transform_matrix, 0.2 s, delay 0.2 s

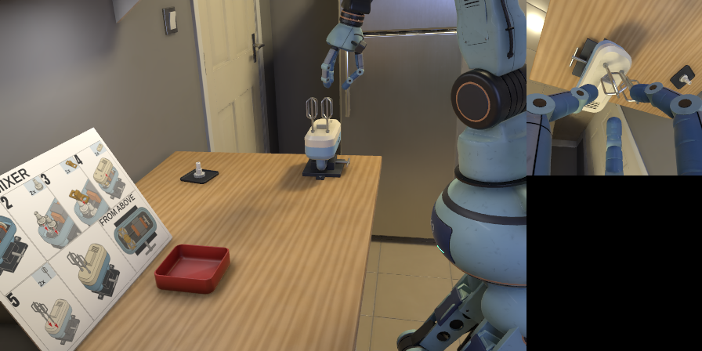R 270 -307 273, 27 -5 -96, 95 -17 28, 40, tips 0 -28 147, 24 14 147, -24 14 147. Base. Camera 327 1018 550, 10 -92 -37, -99 -8 -7
matrix: 0.181 0.945 0.272 0.270 0.984 -0.174 -0.050 -0.307 0.000 0.276 -0.961 0.273; gripper: 0.040; thumb: 0.000 -0.028 0.147; index: 0.024 0.014 0.147; middle: -0.024 0.014 0.147
base: 0.000 0.000 0.000

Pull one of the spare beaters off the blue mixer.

matrix: 0.179 0.946 0.270 0.272 0.984 -0.171 -0.053 -0.310 -0.004 0.275 -0.961 0.268
